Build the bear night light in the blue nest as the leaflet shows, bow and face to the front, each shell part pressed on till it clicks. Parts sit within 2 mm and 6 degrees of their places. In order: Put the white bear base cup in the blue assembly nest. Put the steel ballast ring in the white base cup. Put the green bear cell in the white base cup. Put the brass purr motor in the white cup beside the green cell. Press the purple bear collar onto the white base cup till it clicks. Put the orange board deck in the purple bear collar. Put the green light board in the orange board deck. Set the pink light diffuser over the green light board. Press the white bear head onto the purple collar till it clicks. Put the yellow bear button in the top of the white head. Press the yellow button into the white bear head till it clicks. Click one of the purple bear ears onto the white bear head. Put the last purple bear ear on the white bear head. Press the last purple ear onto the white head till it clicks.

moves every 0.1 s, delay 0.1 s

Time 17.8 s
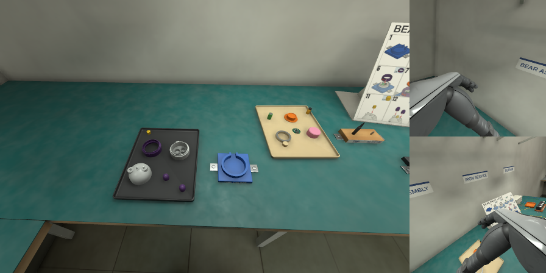C548 R561502310461563568587501549096t515488623i521606624m504606625e611477216 L476491332552556564576504435096t515512623i521394624m504394625e403491277

hold
B497500505
B489498519
B479496536
B471495551
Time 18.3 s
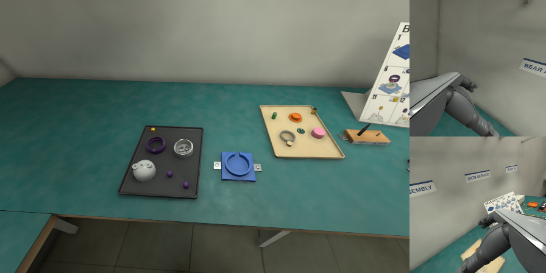C548 R561503310461563568587501549096t515488623i521606624m504606625e611477215 L476492332552556564576504435096t515512623i521394624m504394625e404491279

B465494560
B463493564
B465493561
B470494552
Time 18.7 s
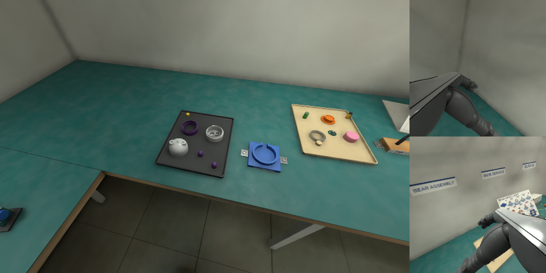C548 R561502310462563568587501549096t515488623i521606624m504606625e611477215 L476491332552556564576504435096t515512623i521394624m504394625e405491282

B477496539
B487498523
hold
hold
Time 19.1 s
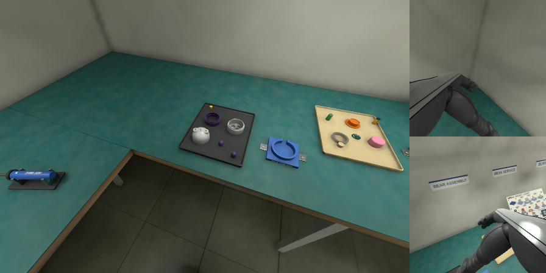C548 R561502310462563568587501549096t515488623i521606624m504606625e611477216 L476491332552556564576504435096t515512623i521394624m504394625e404491278

hold
hold
hold
hold
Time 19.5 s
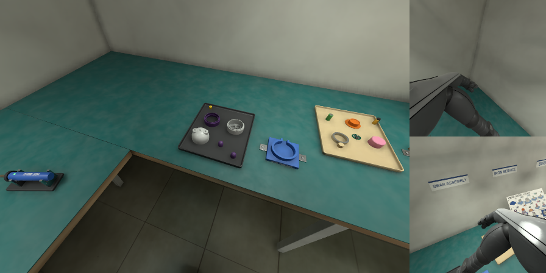C548 R561502310461563568587501549096t515488623i521606624m504606625e611477216 L476491332552556564576504435096t515512623i521394624m504394625e403491277

hold
Rm500499500
Ri498500500m500488501
Ri496500500m500457488
Ri495500500m501441464
Ri496500500m502454454
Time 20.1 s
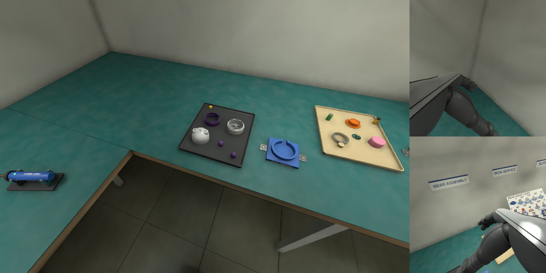C548 R561502310461563568587501549095t515488623i519606624m504591625e611477216 L476491332552556564576504435096t515512623i521394624m504394625e403491277

Rm502477463
hold
Rm501498493
Rm500500495
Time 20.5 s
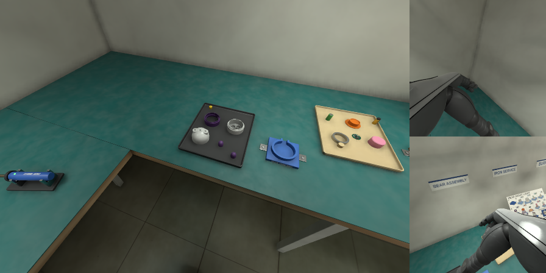C548 R561502310461563568587501549072t515488623i516605624m506544579e611477216 L476491332552556564576504435096t515512623i521394624m504394625e403491277

Rt500505501i500490501
R499502501t500510501i500485501
Rt500511501i500484501
Rt500513500i500494500
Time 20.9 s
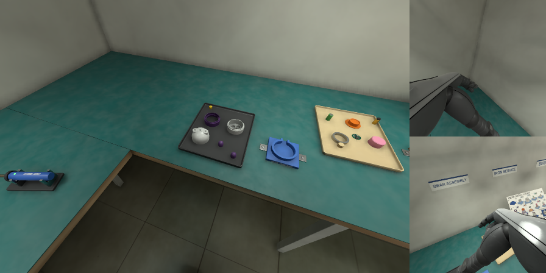C548 R561503310461563568587501549063t515492624i516596625m506544574e611477216 L476491332552556564576504435096t515512623i521394624m504394625e403491277

Rt500504501i500495501
Rt500515501i500484500m500500498
Rt500503500i500499500m500499500
Rt500512500i500491500m500500499
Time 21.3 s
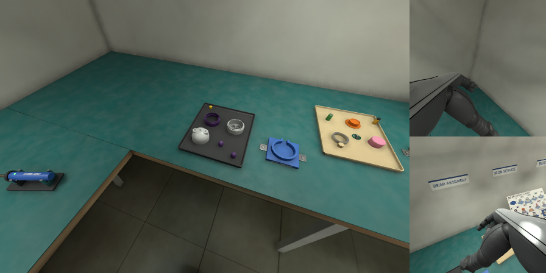C548 R561503310461563568587501549047t515503625i516585626m506544574e611477216 L476491332552556564576504435096t515512623i521394624m504394625e403491277

R502499500t500497499i500508500m500500501
R507497500
R512495500500499499500
R517493499501499498500e508508491
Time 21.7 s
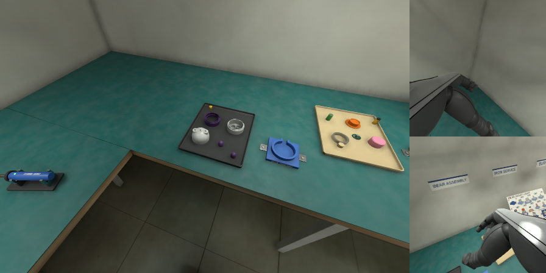C548 R562502310461563568587501549041t515508625i516585626m506544574e612478216 L476491332552556564576504435096t515512623i521394624m504394625e403491277

R521491499501498498500e509510488
R525490498501498497500e513514488
R530491498501497497500e516518488
R534492497500496497500e517521487
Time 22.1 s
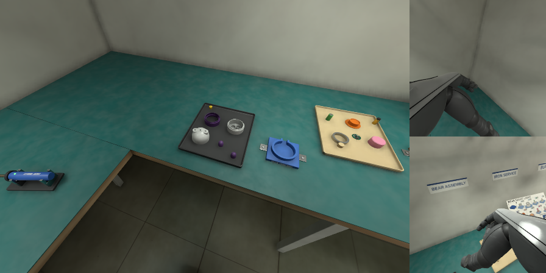C548 R571499310461563567586497551045t515506624i516587626m506544574e616482211 L476491332552556564576504435096t515512623i521394624m504394625e403491277

R537493497500495496500e518524487
R539495497501494495500e520529489
R540499497501493495500e521533491
R539503498501491495500e520535494
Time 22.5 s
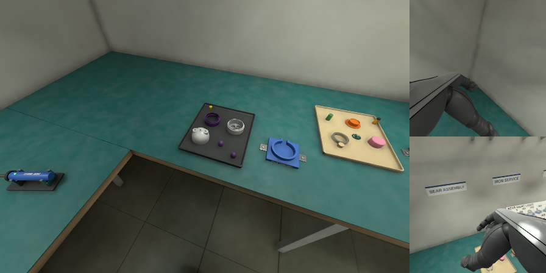C548 R586496308460565565581492558045t515506624i516587626m506544574e625493206 L476491332552556564576504435096t515512623i521394624m504394625e403491277

R538508500501489494500e520538498
R535513503501487492500e519541503
R530517506502485490500e517542509
R524521511503483489500e515542514
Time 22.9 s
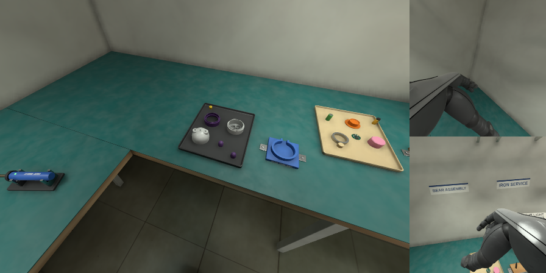C548 R602499308455567559570485570045t515506624i516587626m506544574e633510206 L476491332552556564576504435096t515512623i521394624m504394625e403491277

R517524516504481488500e512540521
R508528522504479486500e510539528
R498534527504477484500e506536534
R488541531502475484500e503532537
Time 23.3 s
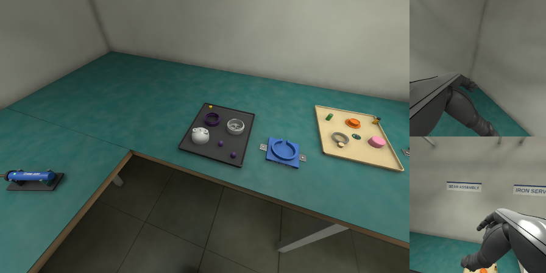C548 R609509314452572550544471585045t515506624i516587626m506544574e639528214 L476491332552556564576504435096t515512623i521394624m504394625e403491277

R480549532501473484500e499528539
R471551532502471483500e496524539
R464552532503470482500e493521541
R458548530505469482500e489518543
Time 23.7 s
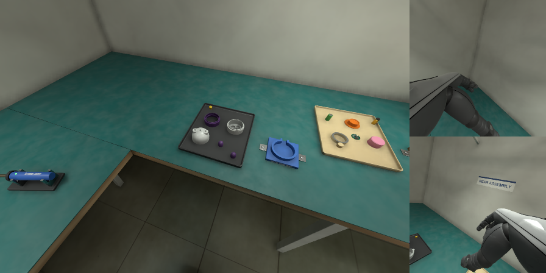C548 R602530327454582533500463593045t515506624i516587626m506544574e639540231 L476492333552556564576504435096t515512623i521394624m504394625e403491277

R454545526507468482500e486516542
R451543523509468483500e484512541
R449541521511469483500e482509539
R448537517512470484500e481505537
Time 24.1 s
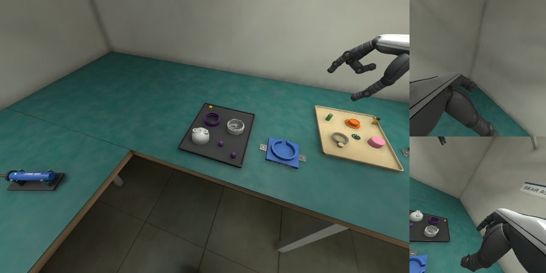C548 R583550338464591521449461577045t515506624i516587626m506544574e633547249 L476491332552556564576504435096t515512623i521394624m504394625e403491277

R448533513513470484500e479502535
R450531511513471485500e478500533
R453528508513472486500e478498530
R457525506513473487500e478497527
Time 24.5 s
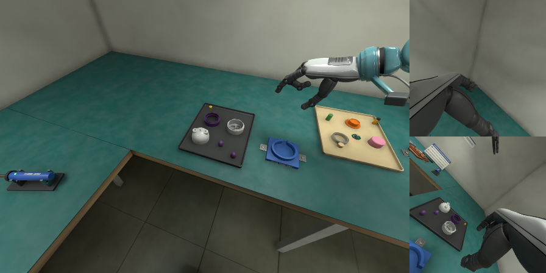C548 R561565344475594525414467539045t515506624i516587626m506544574e624548265 L476491332552556564576504435096t515512623i521394624m504394625e403491277

R461522504513475488500e479496524
R464520503512477490500e480495521
R468519502511479491500e481494518
R473516501510482491500e483494515
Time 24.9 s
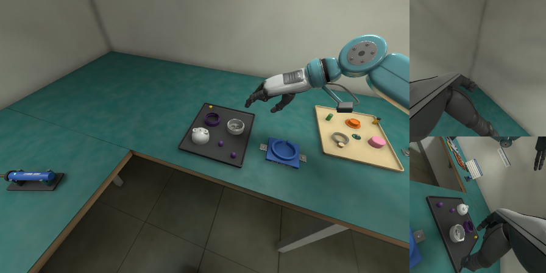C548 R544574347481592534402480498045t515506624i516587626m506544574e614546275 L476491332552556564576504435096t515512623i521394624m504394625e403491277

R478513500509484493500e485495513
R482511500507486494500e487496510
R486509500506489495500e490496508
R489506499505492496500e492497506
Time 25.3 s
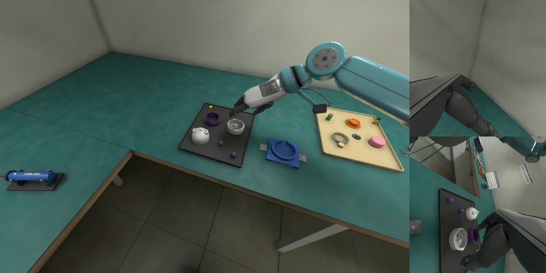C548 R534581347481589541404493472045t515506624i516587626m506544574e607544281 L476491332552556564576504435096t515512623i521394624m504394625e403491277

R493504500503495498500e495498504
R497502500501497499500
hold
hold
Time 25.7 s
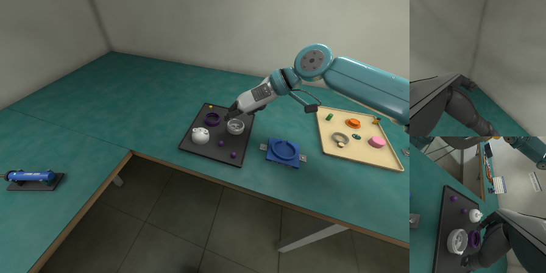C548 R530582347481588544407498463045t515506624i516587626m506544574e605543283 L476491332552556564576504435096t515512623i521394624m504394625e403491277

hold
R500506500
R500512500
R500513500
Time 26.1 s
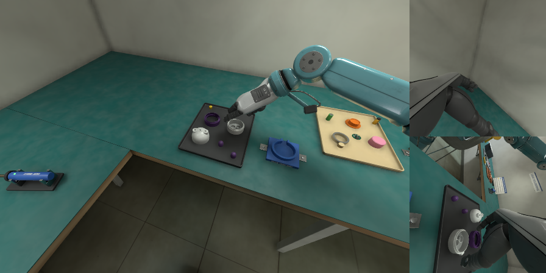C548 R530584347481588543407498463045t515506624i516587626m506544574e605544283 L476491332552556564576504435096t515512623i521394624m504394625e403491277

R499510500501500500500
R499506500
R500503500
hold
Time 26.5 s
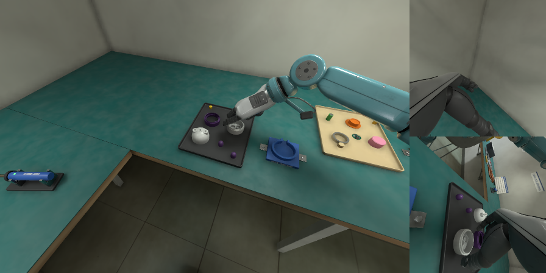C548 R530588347481588544407498463045t515506624i516587626m506544574e605546283 L476491332552556564576504435096t515512623i521394624m504394625e403491277

hold
hold
R501505501
R501510501
R500513500
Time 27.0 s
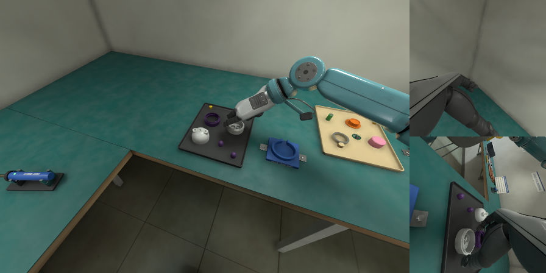C548 R530589347481588544407498463045t515506624i516587626m506544574e605546283 L476491332552556564576504435096t515512623i521394624m504394625e403491277

R500511500
R500506500
R500502500
hold
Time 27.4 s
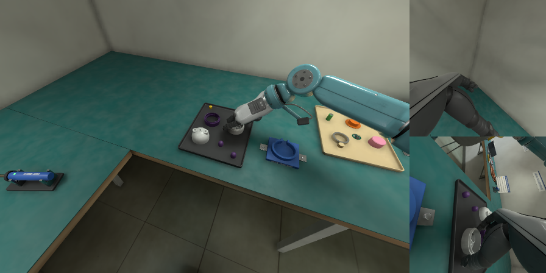C548 R530593347481588544407498463045t515506624i516587626m506544574e605549283 L476491332552556564576504435096t515512623i521394624m504394625e403491277

hold
Rt500504500i500499500
Rt500506500i500496500
hold
Rt500505500i500496500
Rt500504500i500496500
Ri500496500
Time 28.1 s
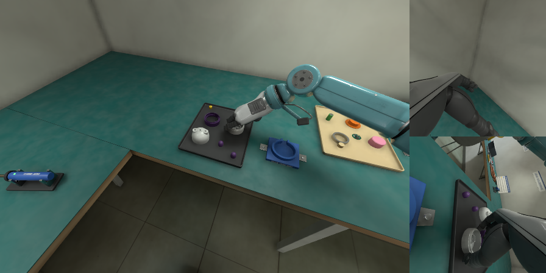C548 R530593347481588544407498463037t515512624i516583626m506544574e605549283 L476491332552556564576504435096t515512623i521394624m504394625e403491277

Rt500503500i500496500
Rt500501500i500498500
Rt500506499i500494499m500500498
Rt501512499i501489499m500500497
R500498500t501513499i501488499
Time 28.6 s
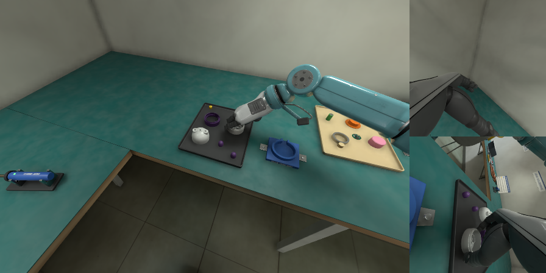C548 R530593347481588544407498463034t515513624i515581626m506544574e605549283 L476491332552556564576504435096t515512623i521394624m504394625e403491277

R501490499t501514498i501486498m500500497
R503481498t501514498m500500497
R508477494500502500500m500500497e511485495
R515478488500504500500m500500497
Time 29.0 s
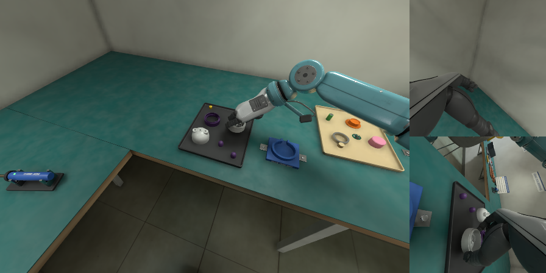C548 R531589347481588544407498463032t515514624i516580625m506544570e605547282 L476491332552556564576504435096t515512623i521394624m504394625e403491277

R523485482500507500500
R530493478500510500500m500500497
R536498473499512500500
R540499469499513501500m500500497
